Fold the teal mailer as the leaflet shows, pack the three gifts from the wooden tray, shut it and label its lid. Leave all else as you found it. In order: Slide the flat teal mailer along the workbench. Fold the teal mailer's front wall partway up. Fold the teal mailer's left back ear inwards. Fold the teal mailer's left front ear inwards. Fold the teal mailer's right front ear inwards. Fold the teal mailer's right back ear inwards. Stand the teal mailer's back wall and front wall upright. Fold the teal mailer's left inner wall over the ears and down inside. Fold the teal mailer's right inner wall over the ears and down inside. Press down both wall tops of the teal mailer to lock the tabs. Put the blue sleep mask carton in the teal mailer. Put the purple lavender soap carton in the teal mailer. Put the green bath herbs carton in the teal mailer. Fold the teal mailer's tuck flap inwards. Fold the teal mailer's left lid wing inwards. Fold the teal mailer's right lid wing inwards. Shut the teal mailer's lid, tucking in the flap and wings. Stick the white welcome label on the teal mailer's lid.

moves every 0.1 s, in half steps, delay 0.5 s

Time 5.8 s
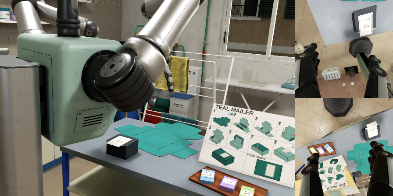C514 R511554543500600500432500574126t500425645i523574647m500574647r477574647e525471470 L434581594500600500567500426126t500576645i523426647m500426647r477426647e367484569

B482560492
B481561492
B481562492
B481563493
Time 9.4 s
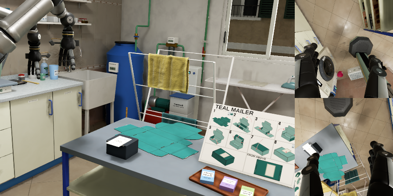C514 R396554642500600500444500583126t500425645i523574647m500574647r477574647e399471568 L328581704500600500555500417126t500576645i523426647m500426647r477426647e258484690

B506539494
B505533495
B504526496
B503518497
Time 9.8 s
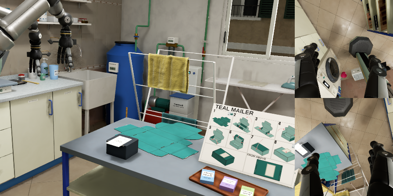C514 R387554663500600500446500584126t500425645i523574647m500574647r477574647e390471588 L321581726500600500553500415126t500576645i523426647m500426647r477426647e252484713

B501510499
B502505499
B509505498
B519510495
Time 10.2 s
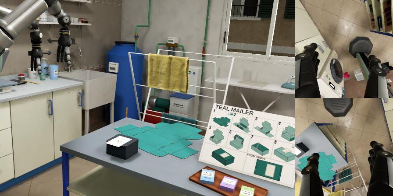C514 R382554676500600500448500585126t500425645i523574647m500574647r477574647e384471600 L317581741500600500552500414126t500576645i523426647m500426647r477426647e248484728

B530517493
B538523491
B546528490
B549530488
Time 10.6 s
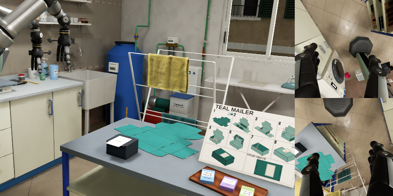C514 R381554679500600500448500586126t500425645i523574647m500574647r477574647e384471603 L316581744501600500551500414126t500576645i523426647m500426647r477426647e248484732

B551530488
B549528488
R495494485 B547527489
B540524490
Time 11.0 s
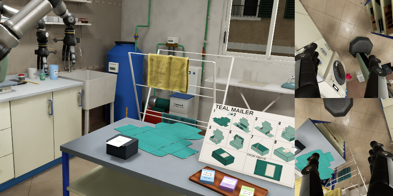C514 R391554691500600500450500587126t500425645i523574647m500574647r477574647e392472618 L327581757500600500549500413126t500576645i523426647m500426647r477426647e260484749

B533519492
B525514494
B514508497
hold
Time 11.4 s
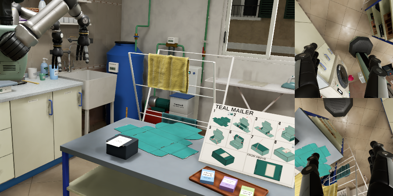C514 R406554710500600500453500588126t500425645i523574647m500574647r477574647e405471635 L345581779500600500546500411126t500576645i523426647m500426647r477426647e277484772

hold
hold
hold
hold
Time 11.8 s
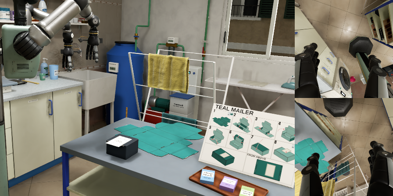C514 R416555722500600500455500589126t500425645i523574647m500574647r477574647e412471644 L357582791500600500544500410126t500576645i523426647m500426647r477426647e286484783

hold
hold
hold
hold
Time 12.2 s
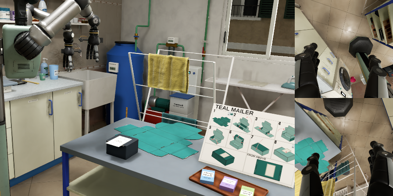C514 R415554719500600501455499590126t500425645i523574647m500574647r477574647e411471644 L356581790501600500544500410126t500576645i523426647m500426647r477426647e287484783

hold
hold
L500500500500498500500
L498500502500496500500
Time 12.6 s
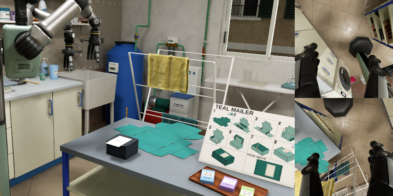C514 R416555721500600500455500590126t500425645i523574647m500574647r477574647e412471644 L357582791500600500544500410126t500576645i523426647m500426647r477426647e287484783

L492498503500492498500
L490498503500488498500
L488498503500486498500e488502499
L485498506500482496500e484502496
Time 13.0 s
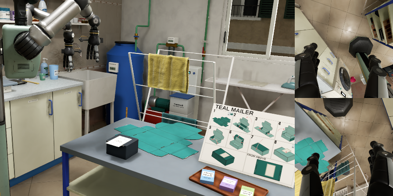C514 R416554721500600500455500590126t500425645i523574647m500574647r477574647e411471644 L357581791500600500544500410126t500576645i523426647m500426647r477426647e287484783

L483500508500478496500e480508498
L483504508500476496500e478512500
L481504508500472496500e476514499
L479504508499470494500e472516497
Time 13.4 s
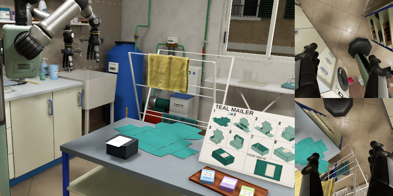C514 R416554721500600500455500589126t500425645i523574647m500574647r477574647e412471644 L355582792501600500551499414126t500576645i523426647m500426647r477426647e284485783

L479508506499468494500
L481510504497466494500
L482512502497464494500
L484516500495462493500e472532501
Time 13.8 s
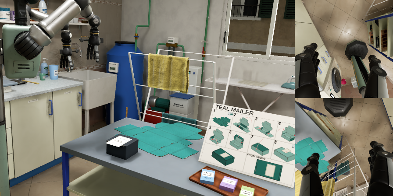C514 R416554721500600500455500590126t500425645i523574647m500574647r477574647e412471644 L352582794505600500564497424126t500576645i523426647m500426647r477426647e278488782

L486518499493460493500e472538503
L488520495493460493500e474540503
L493522489493462493500e477540504
L497524486491462493500e479544506
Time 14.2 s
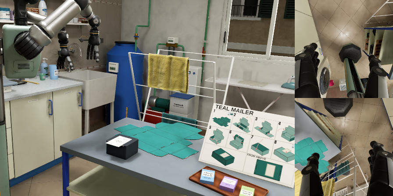C514 R416554721500600500455500590126t500425645i523574647m500574647r477574647e412471644 L348585796509600499581492442126t500576645i523426647m500426647r477426647e271492782

L504524484489460493500e483550508
L508526481486460495500e489548509
L512528477486462495500e493548509
L517526476486464495500e497548510
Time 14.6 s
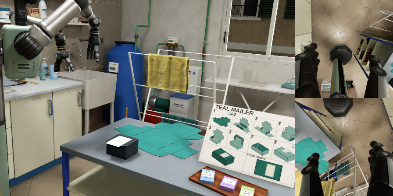C514 R416554721500600500455500590126t500425645i523574647m500574647r477574647e412472644 L346589796515599498594485469126t500576645i523426647m500426647r477426647e264501782

L521524472486466495500e499552512
L523524470486466497500e507548513
L529520469486468499500e516542516
L530518467486468499500e514542516
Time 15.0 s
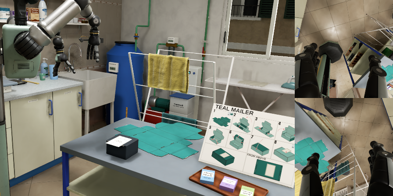C514 R416554721500600500455500589126t500425645i523574647m500574647r477574647e412472644 L348596793521598494598479499126t500576645i523426647m500426647r477426647e261510783

L531514469488470499500e516536516
L533512469490472499500e522526516
L531512469490472501500e528526517
L531508471490474501500e526522517
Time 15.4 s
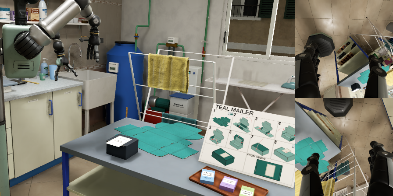C514 R416554721500600500455500590126t500425645i523574647m500574647r477574647e411472644 L353601787526596490594477527126t500576645i523426647m500426647r477426647e262520786

L531506473492476501500e531516515
L529502475494476501500e531512513
L527500477494478501500
L524500480496478502500
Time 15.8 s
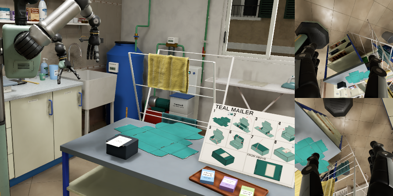C514 R416554721500600500455500590126t500425645i523574647m500574647r477574647e412472644 L360605781529595488585480549126t500576645i523426647m500426647r477426647e267527789

L520500482498478502500
L518498486498480502500e527500511
Re499498506 L515496488498482504500e527490511
L513496491500482502500e523488508
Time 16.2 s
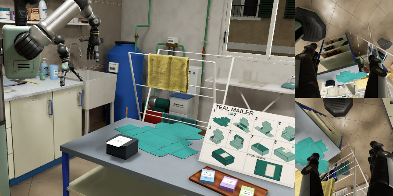C514 R416554721500600500455500589126t500425645i523574647m500574647r477574647e411472644 L367606776530595488575485565126t500576645i523426647m500426647r477426647e273530791

Re498502504 L515492494502480502500e527484509
L513492495502480502500e527484507
Re497502506 L508494499502482502500e521486506
L506494499502486502500e520486502
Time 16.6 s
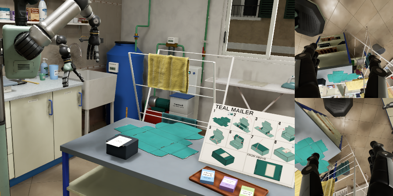C514 R416554721500600500455500589126t500425645i523574647m500574647r477574647e412471644 L372606773531595490564487576126t500576645i523426647m500426647r477426647e278530793

L504494500502488502500
L502494500502490500500
L502494500502492500500
L502494498502492500500e510488501
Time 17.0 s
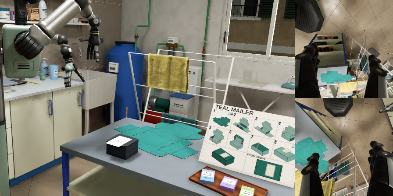C514 R416554721500600500455500590126t500425645i523574647m500574647r477574647e411471644 L374605773530595495554487583126t500576645i523426647m500426647r477426647e282527795

L502496498e510488501
L500496498500496500500
L498498498
hold
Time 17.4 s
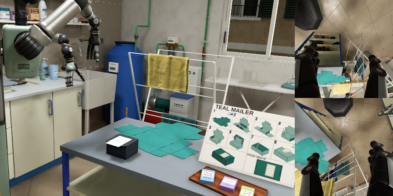C514 R416554721500600500455500590126t500425645i523574647m500574647r477574647e411471644 L375605774530596499546487588126t500576645i523426647m500426647r477426647e284526795

hold
hold
hold
L498496496
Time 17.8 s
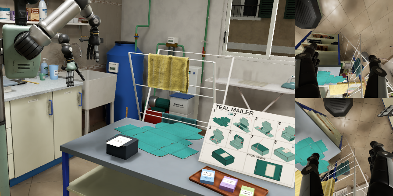C514 R416554721500600500455500590126t500425645i523574647m500574647r477574647e411471644 L375604774529596501543486589126t500576645i523426647m500426647r477426647e285524796

hold
L498496496
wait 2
R516510480498490500500 L518502486500502498500t500499500i500501500m500501500r500501500
R536524460496478500500t500504500i500496500m500496500r500496500 L539508472500502496500t500496500i500504500m500504500r500504500
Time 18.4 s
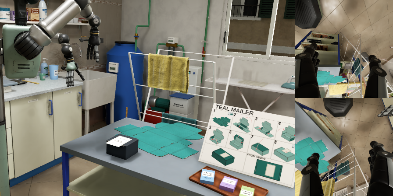C514 R416554721500600500455500590126t500425645i523574647m500574647r477574647e411471644 L375604774529596501543486589126t500576645i523426647m500426647r477426647e285524796

R559538440494466497500t500507500i500493500m500493500r500493500 L561512460499502494500t500492500i500508500m500508500r500508500
R574546423492458497500t500510500i500490500m500490500r500490500 L574514449499502492500t500490500i500510500m500510500r500510500
R577548420490454497500t500510500i500489500m500489500r500489500 L578516448499502492500t500489500i500510500m500510500r500510500e592478506
R575548421490454497500t500509500i500489500m500489500r500489500 L576516448499502492500t500491500i500510500m500510500r500510500e590482501
R572548423490454497500t500507500i500489500m500489500r500489500 L576516450497502490500t500493500i500511500m500511500r500511500e589490495
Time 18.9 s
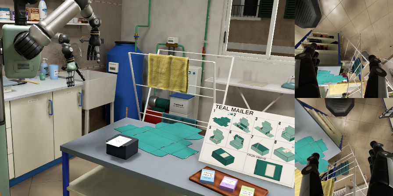C514 R419557717500600499448501586126t500425645i523573647m500573647r477573647e413472642 L379605772531595500543486589126t500574645i523427647m500427647r477427647e290522797

R572548423490454497500t500506499i500489499m500489499r500489499 L573516451497502490500t500494500i500511500m500511500r500511500
R572546423492454497500t500506499i500489499m500489499r500489499e538528466 L575516452499504490500t500494500i500511500m500511500r500511500
R575548421492454497500t500507499i500489500m500489500r500489500e549540459 L578516450499504490500t500493500i500511500m500511500r500511500
R577550418490454497500t500508499i500489500m500489500r500489500e549546457 L580516448499502490500t500492499i500511500m500511500r500511500
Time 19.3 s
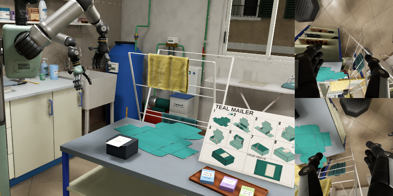C514 R437568701504600493423508564105t500437646i523560647m500560647r477560647e419472634 L397609761536593499544484588105t500563645i523440647m500440647r477440647e310518798

R575548421490454497500t500509499i500489500m500489500r500489500e541544458 L578516448499502492500t500492499i500511500m500511500r500511500
R572548423492454497500t500510500i500495500m500495500r500495500e537544456 L578516450499504490500t500491500i500505500m500505500r500505500
R572548423492454495500t500510500i500496500m500496500r500496500e535546453 L575516452499504490500t500490500i500505500m500505500r500505500
R572546423490454495500t500511500i500498500m500498500r500498500e531546453 L573516451497502490500t500490500
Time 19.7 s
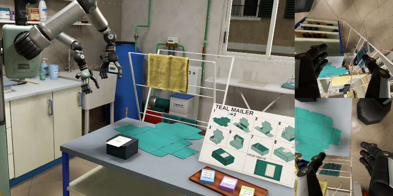C514 R453578685509599488406512533086t500444645i523547646m500547646r477547646e426478625 L414613750543590497545482588086t500556646i523453647m500453647r477453647e329518795

R572548423490454497500t500501500e529552451 L575516452497502490500t500495500i500501500m500501500r500501500
R574548423492454497500t500509499i500493499m500493499r500493499e526552446 L577516452499502490500t500495499i500505499m500505499r500505499
R577550422490454495500t500502500i500499500m500499500r500499500e524558444 L580518450499502490500t500499500i500501500m500501500r500501500
R574548423490452495500t500501500e522568440 L578518450499504490500t500496500
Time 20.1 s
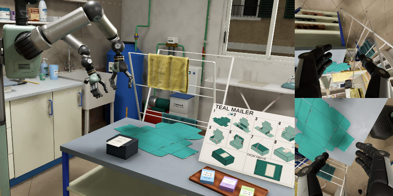C514 R471590668516598486401516498067t500453645i523538646m500538646r477538646e435487614 L432617739548587495546480587068t500547645i523462647m500462647r477462647e346521789

R572548425492454497500t500502501e517570437 L575516452499504492500t500493500i500502500m500502500r500502500
R572548423492454497500e512572441 L575516452499502490500t500487498i500506499m500506499r500506499
R572548425490452495500e508576445 L575516452499502490500t500499500i500499500m500499500r500499500
R574548423490452495500e503572450 L575518454497502490500t500502500
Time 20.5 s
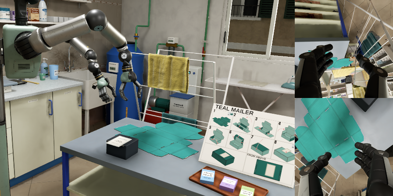C514 R488600651523596486408516463056t500460644i523534646m500534646r477534646e440498602 L449621728554584492545478586058t500541645i523465646m500465646r477465646e360526780

R574548423490454495500e500562462 L577516454497504490500
R574546425490454495500 L577518454499504490500
R574546425490452495500e500548484 L575520454499502490500
R574546427492452497500 L567530455499502492500
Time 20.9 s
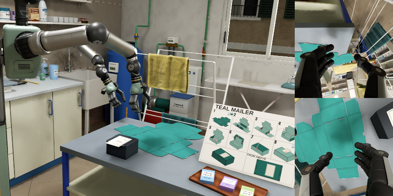C514 R504612634529595489427515433056t500462645i523536646m500536646r477536646e443514588 L467625717559580490546476586048t500533644i523468646m500468646r477468646e372532769

R572548427492454497500 L555542459
R572550431492458495500 L540542468500500496500
R565556436494468495500 L524534478
R551550455496482498500 L509520489
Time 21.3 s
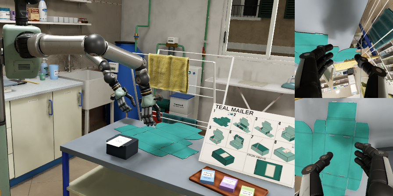C514 R522623617535594493454510412056t500462645i523536646m500536646r477536646e442525580 L484629706564576488546474585055t500537645i523464647m500464647r477464647e382540755

R531540475
R513520493500498498500e499554552
R498502500e497528524
hold
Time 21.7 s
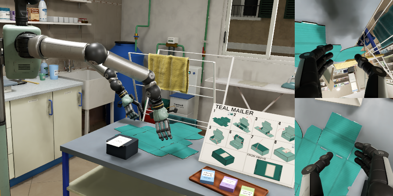C514 R538635601537593499482506402056t500462645i523536646m500536646r477536646e444535585 L495638698566574487546474585056t500537645i523464647m500464647r477464647e386549741

R492498499
hold
hold
hold
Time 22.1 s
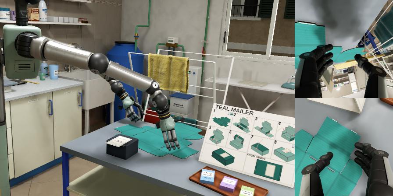C514 R543641597538593499485505401056t500462645i523536646m500536646r477536646e444545594 L495639698566574487546474585056t500537645i523464647m500464647r477464647e386550740

hold
L496496502
L496496504
L493498505
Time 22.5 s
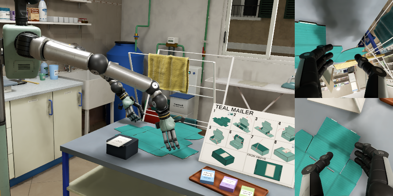C514 R543641597538593499485505401056t500462645i523536646m500536646r477536646e444545594 L495639698566574487546474585056t500537645i523464647m500464647r477464647e387550740

hold
hold
hold
R493514507 L505512507491494507500
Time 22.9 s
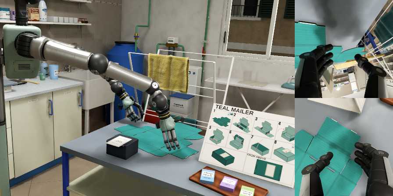C514 R543641597538593499485505401056t500462645i523536646m500536646r477536646e444545594 L495639698566574487546474585056t500537645i523464647m500464647r477464647e386550740

R493530513 L513526513482488514500
R493528513500502500500 L509532513482488514500
R493516505 L505528511487492511500
R492508501 L499518506
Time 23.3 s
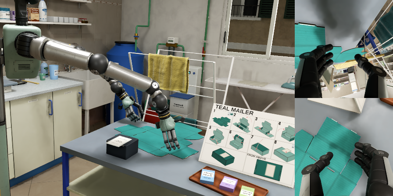C514 R543641597538593499485505401056t500462645i523536646m500536646r477536646e444545594 L494639699566574487546474585056t500537645i523464647m500464647r477464647e386550741

R492502499 L496508502
L494508501
hold
hold
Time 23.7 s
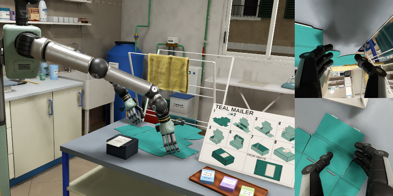C514 R543648599537593499484505401056t500462645i523536646m500536646r477536646e443552601 L497645701560578483541488590056t500537645i523464647m500464647r477464647e387556733

R491498507 L490504497
R491500513 L485500494
R480500520r500500501 L476500499i500497501
R469500527 L471500511500502502500i500496501
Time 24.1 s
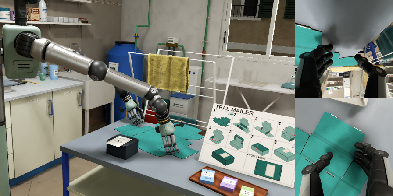C514 R543648599538593499484505402056t500462645i523536646m500536646r477535646e442555603 L497646701559578482541490591056t500537645i523465646m500464647r477464647e387556731

R458500532r500498501 L463500522500504504500i500496501
R450502535r500497500 L455500529502506504500
R443502542502498500500r500496500 L446500537502508504500i500497501e486482555
R439502546r500495500 L441502540501510506500
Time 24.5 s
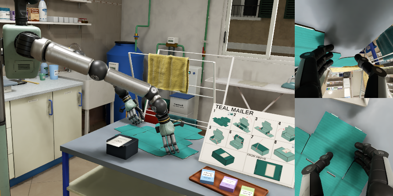C514 R542648601538593498484505401056t500462645i523536646m500536646r477538646e443552601 L495646700559579482541489591056t500537645i523466646m500464647r477464647e387556734

R439502546r500494500 L441502540499508506500
R441502546 L439502540499508506500i500498500
R441502546504500500500r500494500 L439502540501510506500
R439502546r500493500 L441502540501510506500
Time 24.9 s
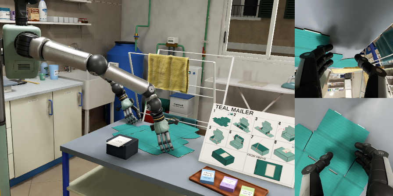C514 R534648608538593498485504401056t500462645i523536646m500536646r477539647e443544588 L487646706556580480545491589056t500537645i523464647m500464647r477464647e383552746

R439502546 L443502540501510508500i500499500
R439502544 L444502538501510508500
R438502540502502500500r500495500 L446504539501512508500
R432502539 L448506539503512510500
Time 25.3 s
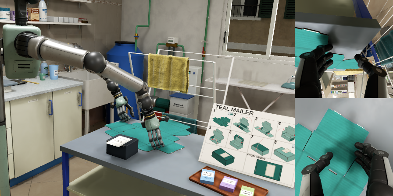C514 R522648617538592499485504401056t500462645i523536646m500536646r477538647e442541581 L475646715551583477550493586056t500537645i523463647m500464647r477464647e377549759

R430502535502504500500 L450506539503514510500e490482517
R430502533502506500500 L452506537503514508500i500500499
R435502529502506500500r500499500 L458506536503512508500
R443502528502506500500 L461506530501512508500i500501500
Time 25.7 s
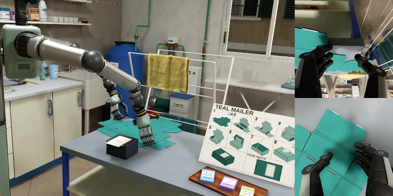C514 R510648626538592499485505401056t500462645i523536646m500536646r477535647e441540578 L464647723544586474557496582056t500537645i523463647m500464647r477464647e371546768

R453502523r500501500 L469504525501510506500
R464502516 L478502518502506504500
R479502508502502500500r500502501 L489500509
Rr500502501 L496498504500502500500
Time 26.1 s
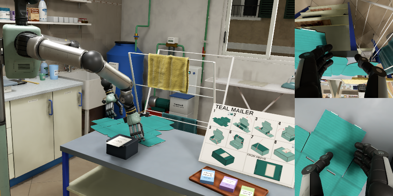C514 R497648632538592498482505402056t500462645i523536646m500536646r477532646e441540577 L454649731535589472565498576056t500537645i523463646m500464647r477464647e368542772

Rr500503501
R494502501
Rr500503501
Rr500503501
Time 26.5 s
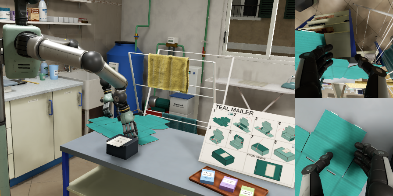C514 R490648636538592497480505402056t500462645i523536646m500536646r477533646e441541578 L449650735531591471569500573056t500537645i523464647m500464647r477464647e366541774

R494502499r500503501 L498500498
Rr500504501
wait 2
R486502501500502500500r500504501 L494502503
R474500503500504500500 L489506511500502500500
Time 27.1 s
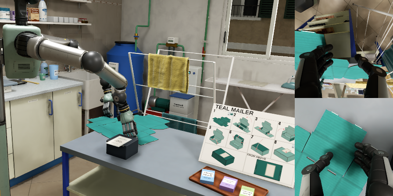C514 R490648636538592497480505402056t500462645i523536646m500536646r477534646e441541578 L449650735530591471569500572056t500537645i523464647m500464647r477464647e366541774

R461500506500506500500 L486506517500506500500
R453500507502508500500r500503500 L486502519500508500500
R447502504502510500500 L488498517500510500500
R446502500500514500500e503504508 L493498513500512500500
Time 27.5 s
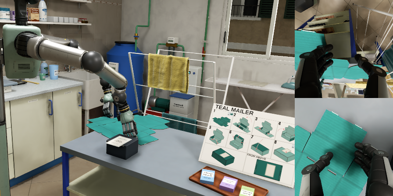C514 R490648636538592497480505402056t500462645i523536646m500536646r477535647e441541578 L449650735530591471569500572056t500537645i523464647m500464647r477464647e366541774

R444500496500516500500e503504510 L501498512500516500500
R443500492500516500500r500501500e501506508 L505500509500518500500
R439500490500520500500e501510506 L512498505500518498500
R439500488500522500500r500500501e503508510 L518498502500520498500
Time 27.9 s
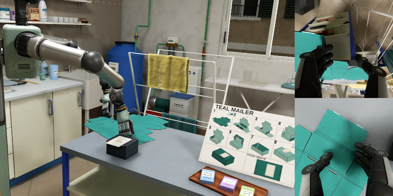C514 R482648637538593496475505403056t500462645i523536646m500536646r477538647e441542578 L447651738529591470572500569056t500537645i523464647m500464647r477464647e364541775

R441500486500522500500 L522498498500522500500
R443500484500522500500 L525500495502522500500e537520458
R451500487500518500500r500501500 L521500494502518500500
R463500490500514500500e505500513 L515500494500512500500
